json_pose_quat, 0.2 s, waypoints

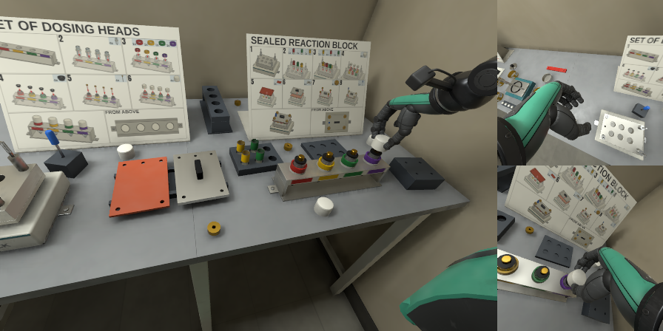R 410 -535 131, 1 0 -100, 92 -38 0, 27, tips 15 27 124, 24 68 125, 5 70 125, -10 42 57, -22 42 51. L 615 380 337, -5 -36 -93, -84 -48 23, 44, tips 15 -17 124, 21 -76 125, 4 -76 125, -12 -76 122, -28 -78 110. Base. Head -26 30. Camera 182 -40 390, 64 -38 -67, -43 -90 10
{"right": {"position": [0.410, -0.535, 0.131], "rotation": [0.001, 0.832, 0.555, 0.002], "gripper": 0.027, "thumb": [0.015, 0.027, 0.124], "index": [0.024, 0.068, 0.125], "middle": [0.005, 0.070, 0.125], "ring": [-0.010, 0.042, 0.057], "little": [-0.022, 0.042, 0.051]}, "left": {"position": [0.615, 0.380, 0.337], "rotation": [0.173, 0.859, -0.477, 0.066], "gripper": 0.044, "thumb": [0.015, -0.017, 0.124], "index": [0.021, -0.076, 0.125], "middle": [0.004, -0.076, 0.125], "ring": [-0.012, -0.076, 0.122], "little": [-0.028, -0.078, 0.110]}, "base": [0.000, 0.000, 0.000], "head": [-0.452, 0.525]}

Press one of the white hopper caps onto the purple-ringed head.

{"right": {"position": [0.410, -0.534, 0.121], "rotation": [0.002, 0.831, 0.556, 0.004], "gripper": 0.013, "thumb": [0.020, 0.068, 0.104], "index": [0.021, 0.047, 0.117], "middle": [0.005, 0.047, 0.115], "ring": [-0.010, 0.044, 0.056], "little": [-0.021, 0.041, 0.051]}, "left": {"position": [0.615, 0.381, 0.336], "thumb": [0.015, -0.017, 0.125], "little": [-0.028, -0.079, 0.110]}, "base": [0.000, 0.000, 0.001]}
